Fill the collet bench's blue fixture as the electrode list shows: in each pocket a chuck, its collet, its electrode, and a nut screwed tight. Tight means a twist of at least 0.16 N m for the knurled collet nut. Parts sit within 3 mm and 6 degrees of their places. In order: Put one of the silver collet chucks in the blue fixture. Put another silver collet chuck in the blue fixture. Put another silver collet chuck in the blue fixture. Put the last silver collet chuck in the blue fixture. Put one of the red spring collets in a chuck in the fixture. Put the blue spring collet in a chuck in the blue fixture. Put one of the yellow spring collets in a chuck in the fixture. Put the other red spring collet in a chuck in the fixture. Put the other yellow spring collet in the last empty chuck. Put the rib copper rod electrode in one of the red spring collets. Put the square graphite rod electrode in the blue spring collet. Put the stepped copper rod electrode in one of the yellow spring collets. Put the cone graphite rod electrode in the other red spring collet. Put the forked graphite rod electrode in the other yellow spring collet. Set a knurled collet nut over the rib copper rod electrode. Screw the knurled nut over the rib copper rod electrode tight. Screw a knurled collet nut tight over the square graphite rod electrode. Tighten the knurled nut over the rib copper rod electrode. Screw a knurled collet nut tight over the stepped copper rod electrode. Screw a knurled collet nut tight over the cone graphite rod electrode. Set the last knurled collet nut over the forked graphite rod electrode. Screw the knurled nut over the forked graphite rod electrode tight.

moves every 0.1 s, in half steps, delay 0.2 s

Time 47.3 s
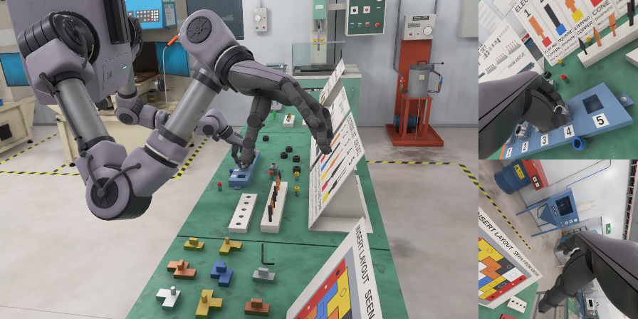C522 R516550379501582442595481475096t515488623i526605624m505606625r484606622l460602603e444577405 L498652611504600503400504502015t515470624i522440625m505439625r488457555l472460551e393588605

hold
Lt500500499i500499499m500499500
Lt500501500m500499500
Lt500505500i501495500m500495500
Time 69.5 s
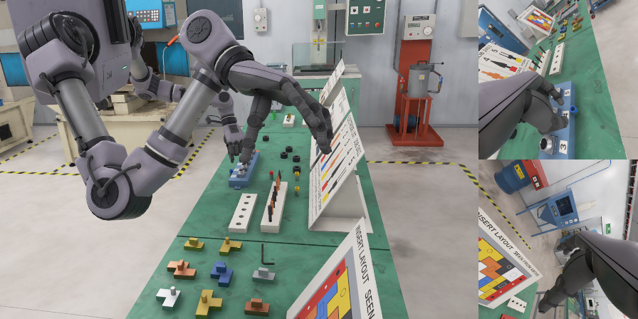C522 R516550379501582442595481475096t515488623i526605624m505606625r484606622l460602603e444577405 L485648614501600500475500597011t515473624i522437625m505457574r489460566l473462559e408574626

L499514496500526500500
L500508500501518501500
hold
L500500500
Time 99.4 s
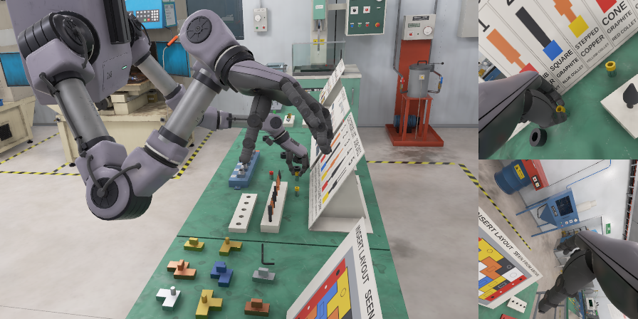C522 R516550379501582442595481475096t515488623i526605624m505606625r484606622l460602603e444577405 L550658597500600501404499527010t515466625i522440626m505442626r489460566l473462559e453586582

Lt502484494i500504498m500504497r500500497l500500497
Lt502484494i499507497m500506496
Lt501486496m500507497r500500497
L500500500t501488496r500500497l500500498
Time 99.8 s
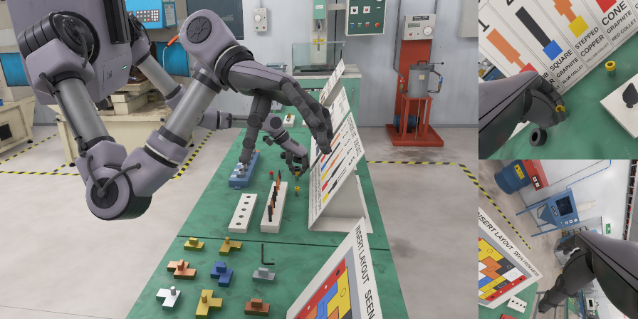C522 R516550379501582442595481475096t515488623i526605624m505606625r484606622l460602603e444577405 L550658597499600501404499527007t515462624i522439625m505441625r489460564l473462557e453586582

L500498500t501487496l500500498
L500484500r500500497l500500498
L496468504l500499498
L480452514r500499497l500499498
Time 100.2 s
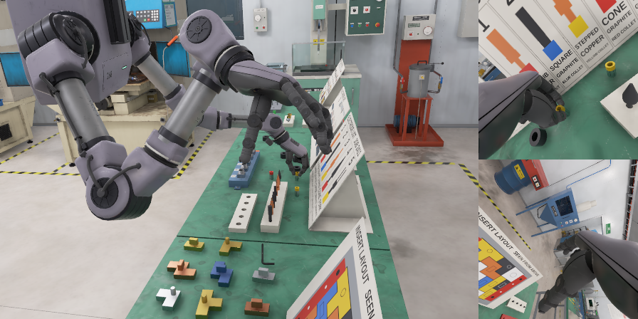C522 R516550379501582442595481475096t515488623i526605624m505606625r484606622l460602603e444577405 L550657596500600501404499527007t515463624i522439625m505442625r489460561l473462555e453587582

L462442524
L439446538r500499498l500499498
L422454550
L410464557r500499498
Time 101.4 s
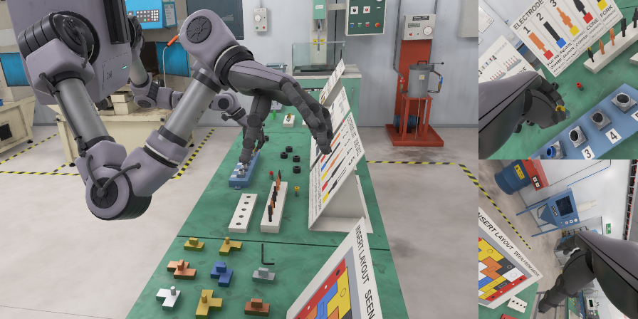C522 R516550379501582443595481475096t515488623i526605624m505606625r484606622l460602603e444577405 L505640624500600501404500528007t515463624i522440625m505442625r488458556l472460551e403574626

L483510511
L492508506
L496504504
hold
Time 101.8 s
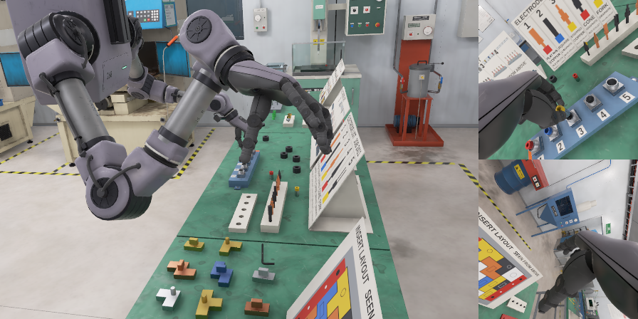C522 R516550379501582442595481475096t515488623i526605624m505606625r484606622l460602603e444577405 L500642627500600500404500528007t515463624i522440625m505442625r488458556l472460551e400569629

hold
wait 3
L499504499503500497500
L500508497503500494500
L500508497
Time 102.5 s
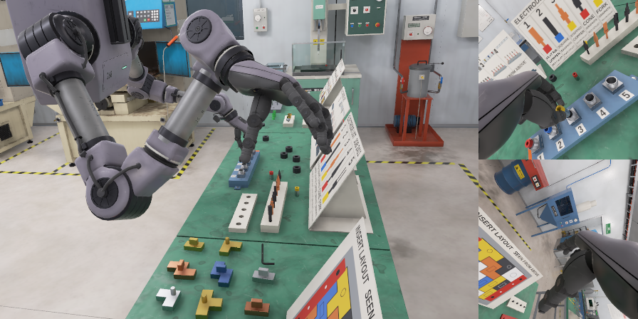C522 R516550379501582442595481475096t515488623i526605624m505606625r484606622l460602603e444577405 L500642628501600501404500528007t515463624i522440625m505442625r488458556l472460551e399570629

L500506500
L500506500
L500508500
L500506500
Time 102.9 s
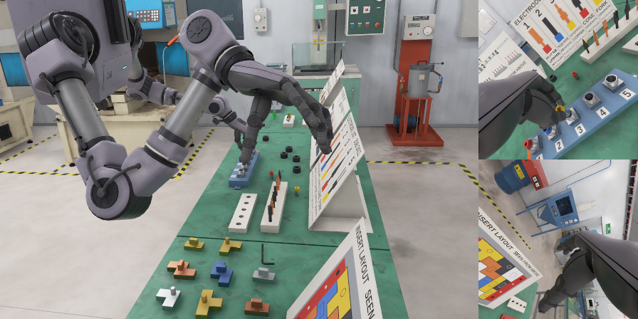C522 R516550379501582442595481475096t515488623i526605624m505606625r484606622l460602603e444577405 L500644627502600502404502528007t515463624i522440625m505442625r488458556l472460551e399571628

L500504500
L500504500
hold
hold
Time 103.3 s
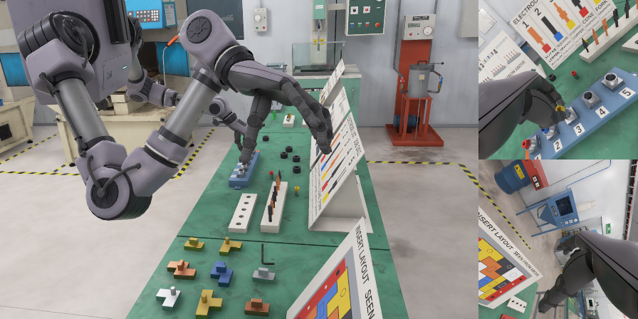C522 R516550379501582442595481475096t515488623i526605624m505606625r484606622l460602603e444577405 L500645627502600502404502528007t515463624i522440625m505442625r488458556l472460551e399572627

hold
L500508500
L500516500
L500518500
L500514500
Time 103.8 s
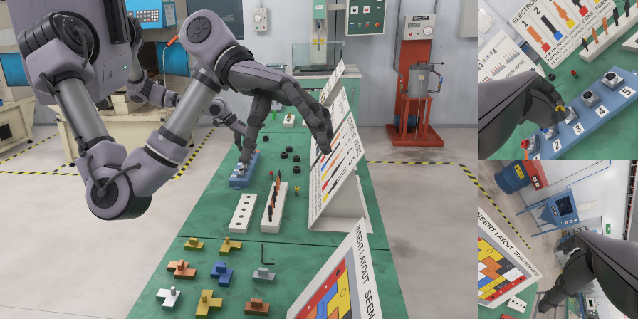C522 R516550379501582442595481475096t515488623i526605624m505606625r484606622l460602603e444577405 L500647627502600501404502528007t515463624i522440625m505442625r488458556l472460551e399573625

L500512500
L500510500
hold
hold
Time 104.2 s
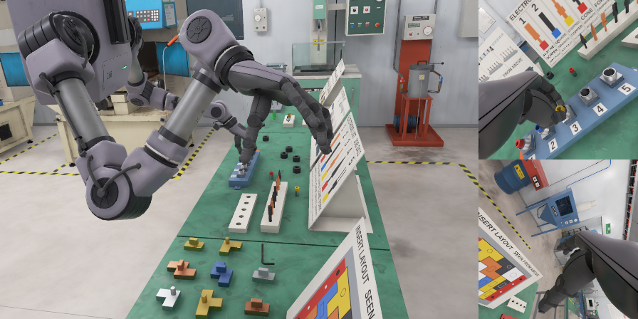C522 R516550379501582442595481475096t515488623i526605624m505606625r484606622l460602603e444577405 L500649627503600502404502528007t515463624i522440625m505442624r488458556l472460551e400575624

L499502501500498500500t501490497i500505499m500504499
Lt500497499i500502499m500502499
L499502499501498501500t500501500i500499500m500499500
hold
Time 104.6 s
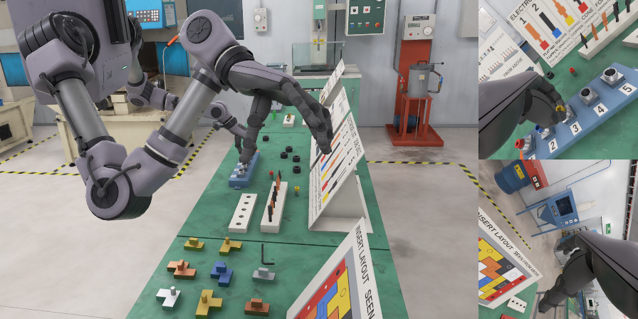C522 R516550379501582442595481475096t515488623i526605624m505606625r484606622l460602603e444577405 L500649627503600502404502527008t515464624i522440625m505442625r488458556l472460551e400575623

L500502500i500499500m500499500
Lt500500499i500499500m500498500
Lt500502500i500497500m500496501
Lt500509500i501493500m500491501r500501503l500501502
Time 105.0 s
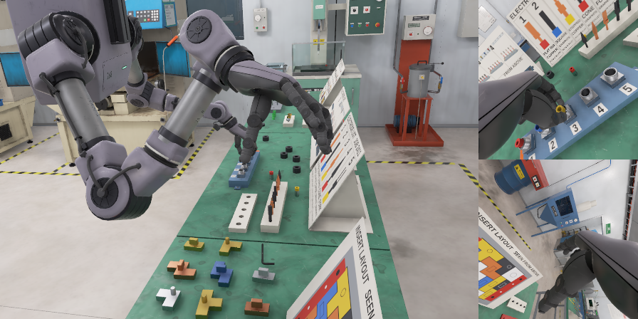C522 R516550379501582442595481475096t515488623i526605624m505606625r484606622l460602603e444577405 L500649627502600502404501527011t515466625i522438625m505441624r488458556l472460551e400576623

Lt500513499i501491500m500486501r500501505l500501504
L500494500t500509500m500485502r500501505l500501504
L501480499t500504500i500497500m500493501r500501506l500501505
L511464489i500501500m500501500r500501505l500501504
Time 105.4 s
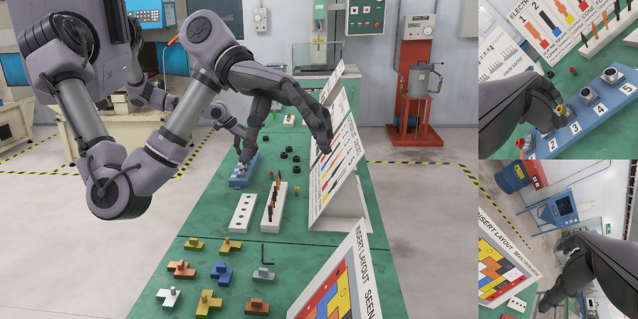C522 R516550379501582442595481475096t515488623i526605624m505606625r484606622l460602603e444577405 L500649627502600502404501527032t515476624i523430625m505429625r488459560l473461554e400576623

L531460469499500501500t500499500m500504500r500501504l500501504
L552468448
L569484428r500500501
L574502424499500501500
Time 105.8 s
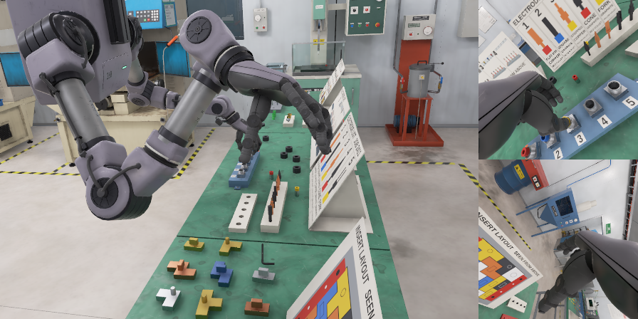C522 R516550379501582442595481475096t515488623i526605624m505606625r484606622l460602603e444577405 L506642621502600502404501527031t515476624i522431625m505430625r489460565l473462559e403578621

L571518426
L561530439
L542538455499502501500
L524538473
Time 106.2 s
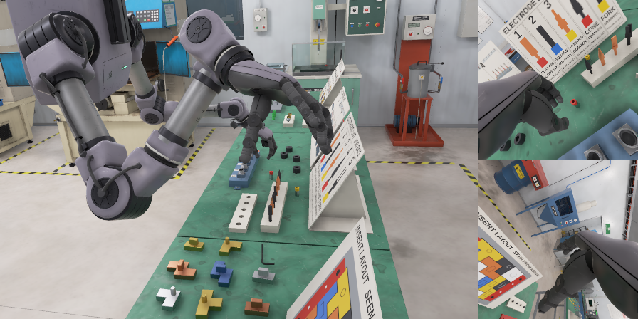C522 R516550379501582442595481475096t515488623i526605624m505606625r484606622l460602603e444577406 L521645606501600501404501527031t515476624i522431625m505430625r489460566l473462559e418591602

L511530489
L503520497
hold
L500502500
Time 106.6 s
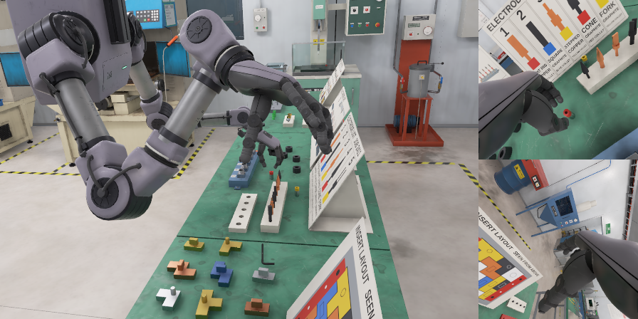C522 R516550379501582442595481475096t515488623i526605624m505606625r484606622l460602603e444577405 L524651602500600500404500528031t515476624i522431625m505430625r489460566l473462559e423593595

hold
hold
hold
L501508501
L501518501501500501500t500499500m500502500
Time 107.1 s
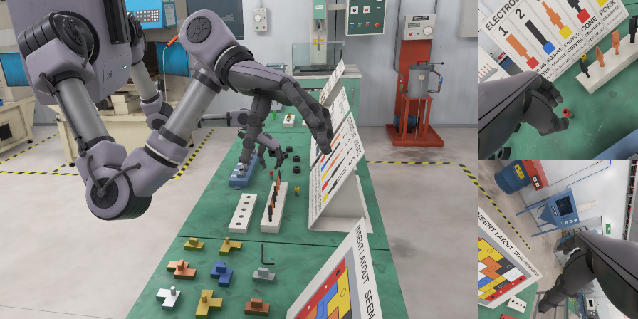C522 R516550379501582442595481475096t515488623i526605624m505606625r484606622l460602603e444577405 L524652602500600500404500528031t515476624i522431625m505430625r489460566l473462559e423594595

L501524499t500496500i500504500m500505500
L501524499m500505500
L500520500t500496500m500505500
L501512501t500496500i500504500m500505500
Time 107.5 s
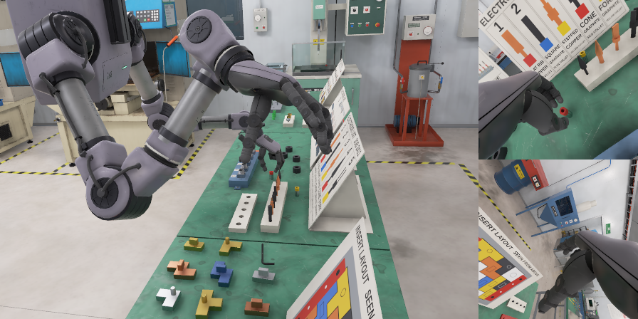C522 R516550379501582442595481475096t515488623i526605624m505606625r484606622l460602603e444577405 L524656602500600501404499528024t515473624i522433625m505434625r489460566l473462559e424594593

Lt500496500m500505500
L500500500t500496500i500504500m500505500
Lt500496500i500504500m500505500
Lt500496500i500504500m500505500
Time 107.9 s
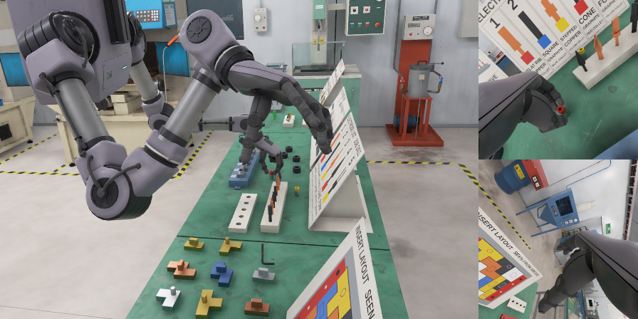C522 R516550379501582442595481475096t515488623i526605624m505606625r484606622l460602603e444577405 L525658602500600501404500528015t515469624i522437625m505440625r489460566l473462559e425594593

Lt500496500i500504500m500506500
Lt500501500i500499500m500506500
Lt500495498i500502499m500502498
Lt501489496i500504498m500503497r500500497l500500498
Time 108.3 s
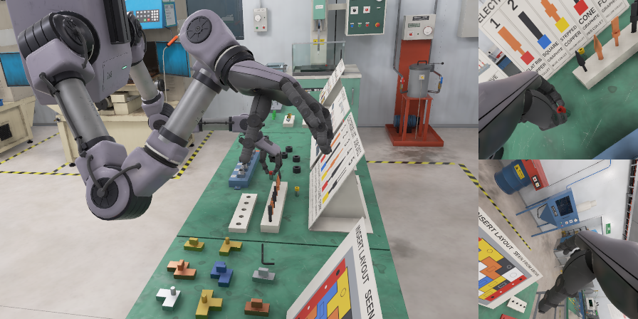C522 R516550379501582442595481475096t515488623i526605624m505606625r484606622l460602603e444577405 L524658602500600501404500528010t515467625i522440625m505445626r489460566l473462559e425594593

hold
Lt501492498i500505499m500503499r500500497l500500497
L500498500i499506498r500500497
L500484500i499507498l500500498
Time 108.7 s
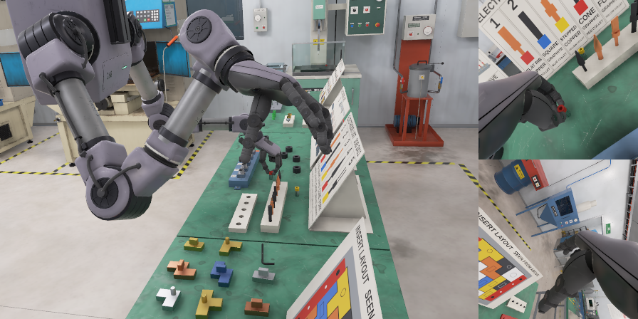C522 R516550379501582442595481475096t515488623i526605624m505606625r484606622l460602603e444577405 L524658602500600501404500528006t515464623i522439625m505447624r489460563l473462557e425594593

L499466501t501492498i499508498r500500497l500500498
L489444506m500502499r500499497l500500498
L475430511t501490497l500499498
L451428521t502489497i499508498m500503499r500499497l500499498
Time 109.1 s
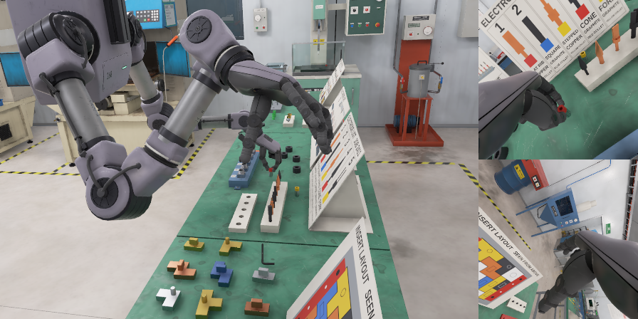C522 R516550379501582442595481475096t515488623i526605624m505606625r484606622l460602603e444577405 L524651603500600501404500527006t515464624i522440625m505448624r489460560l473462554e422593596

L429436528t502488496i499509497l500499498
L417458533t502488496m500504498r500499498l500499498
L414482533t502488496i499512496m500503499
L428504527m500501499r500499499l500499499
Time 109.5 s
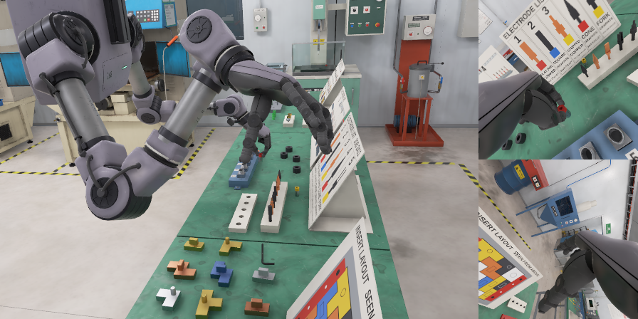C522 R516550379501582443595481475096t515488623i526605624m505606625r484606622l460602603e444577405 L510637608500600501404500527004t515463624i522439626m505450624r488458557l472461552e406585612

L446516520
L472520511
L487518507499500501500m500499501
L496512501
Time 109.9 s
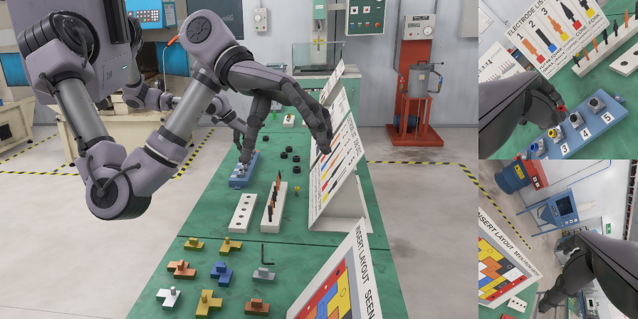C522 R516550379501582443595481475096t515488623i526605624m505606625r484606622l460602603e444577405 L498640613500600501404500528003t515463624i522439626m505450623r488457556l472460551e395576622

L497506500
hold
hold
hold
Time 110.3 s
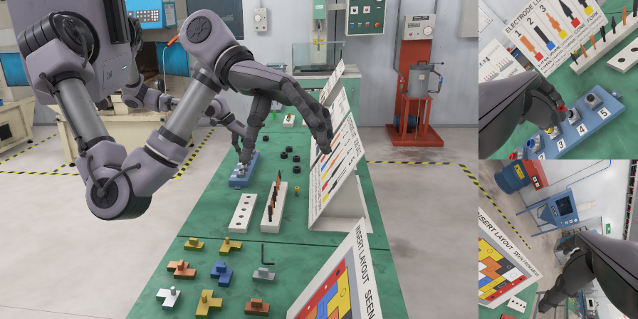C522 R516550379501582442595481475096t515488623i526605624m505606625r484606622l460602603e444577405 L497641613499600500404499528004t515463624i522439626m505450624r488457556l472460551e395577621

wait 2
L500504500497500497500
L500508500496500493500
L499510501
L500508500t503488496i499513495m500499501
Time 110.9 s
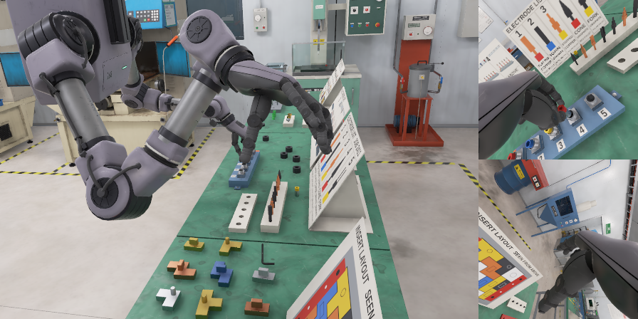C522 R516550379501582442595481475096t515488623i526605624m505606625r484606622l460602603e444577405 L497642613502600499404502528004t515463624i522439626m505450624r488457556l472460551e394576621

L503506500
L500506500
L500506500
L500506500
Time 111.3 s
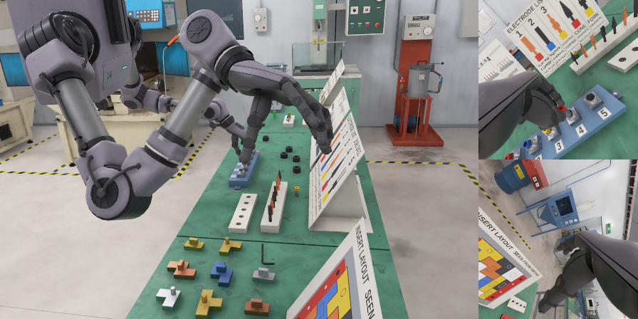C522 R516550379501582442595481475096t515488623i526605624m505606625r484606622l460602603e444577405 L498644613502600498404503528004t515463624i522439626m505450624r488457556l472460551e394577620

hold
hold
hold
L500508500
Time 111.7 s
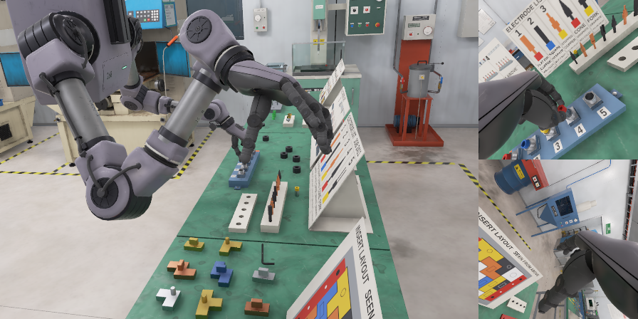C522 R516550379501582442595481475096t515488623i526605624m505606625r484606622l460602603e444577405 L497645613502600498404503527004t515463624i522439626m505450624r488457556l472460551e395578620

L500516500
L500518500
L500516500
L500512500
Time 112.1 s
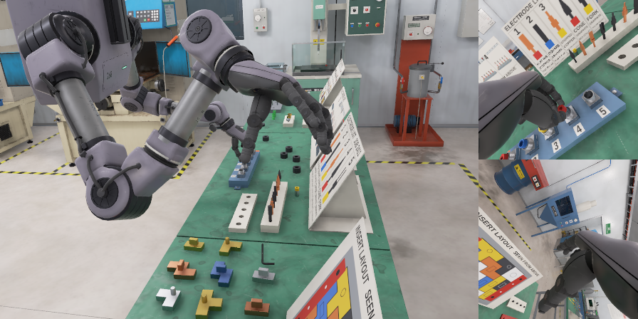C522 R516550379501582442595481475096t515488623i526605624m505606625r484606622l460602603e444577405 L498647613502600498404503528004t515463624i522439626m505450624r488457556l472460551e395580618

L500508500
L500504500
hold
hold
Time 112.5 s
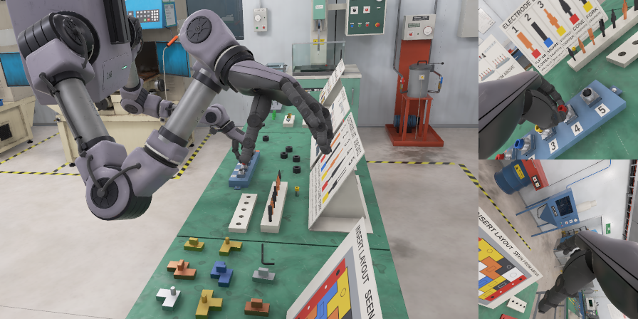C522 R516550379501582442595481475096t515488623i526605624m505606625r484606622l460602603e444577405 L498649613502600498404503528004t515463624i522439626m505450624r488457556l472460551e395581617

L499502501500498500500t502494498i499507498
Lt500499500i500501500m500500501
L497500500499498501500t500501500i500499500m500499500
hold
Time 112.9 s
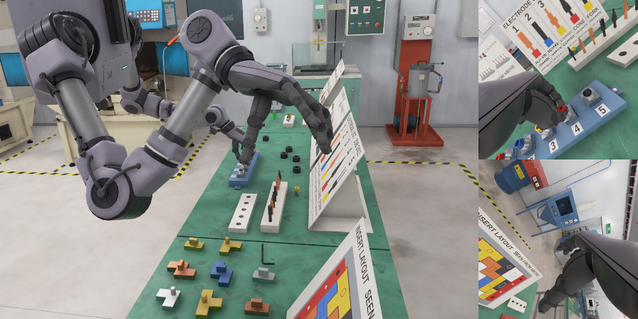C522 R516550379501582442595481475096t515488623i526605624m505606625r484606622l460602603e444577405 L498649613503600498404503527005t515464624i522439626m505450624r488457556l472460551e395581616

L500502500t500501500i500499500m500498500
Lt500501500m500497501
Lt500505500i500495500m500492501r500500501
Lt500510500i501491499m500483501r500502505l500501504
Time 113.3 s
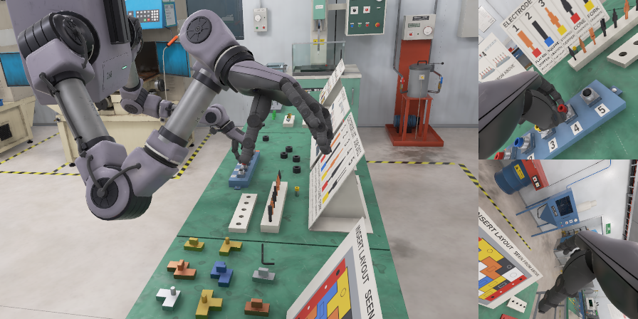C522 R516550379501582442595481475096t515488623i526605624m505606625r484606622l460602603e444577405 L498649613502600498404502526007t515465624i522437626m505450624r488457556l472460551e395581617

Lt500510500m500480500r500501505
Lt500506500i500496499m500479500r500501505l500501504
L500490500500502500500i500501500m500492501r500501506l500501504
L500476500501506499500m500500501l500501504
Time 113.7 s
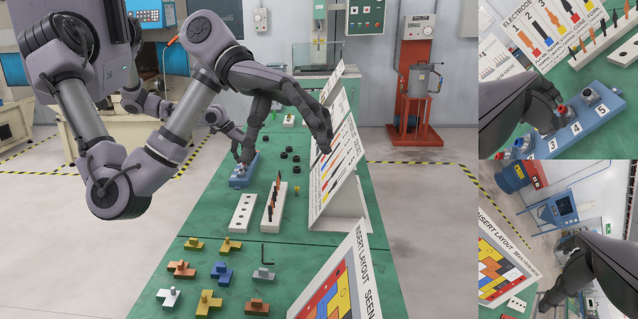C522 R516550379501582442595481475096t515488623i526605624m505606625r484606622l460602603e444577405 L497649613502600498404502526031t515475624i523429625m505430624r488459561l473461555e395581616

L506456494501512499500m500505501
L517438483500516500500l500501502
L534432466501518501500r500500501
L552438448501518501500
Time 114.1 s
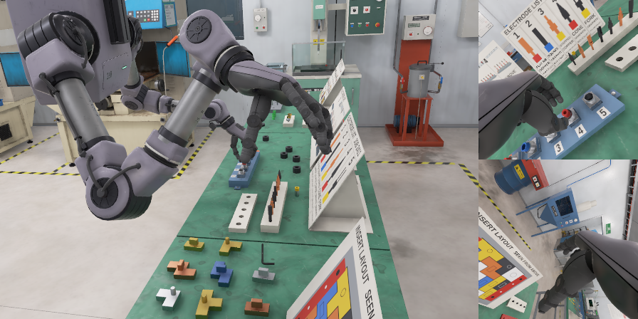C522 R516550379501582442595481475096t515488623i526605624m505606625r484606622l460602603e444577405 L499641611502600498406503534030t515475624i522431625m505430625r489460565l473462559e396576622

L568452432499518501500
L574468426499518501500
L576482424500518500500
L575492422500518500500
